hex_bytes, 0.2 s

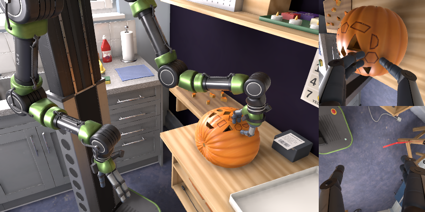R -176 712 588, 22 95 -22, 71 -31 -63, 126, tips 0 -75 146, 12 74 147, -12 74 147. L 331 586 806, -11 83 55, 34 55 -76, 33, tips 0 26 145, 12 -24 147, -12 -25 147. Base. Camera 778, 0 52 86, 100 1 0

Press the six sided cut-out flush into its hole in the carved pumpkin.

8008008008008008000008008008008008008008008008007FC7587B7800800800BA88008008008007F17FD800800800800800800
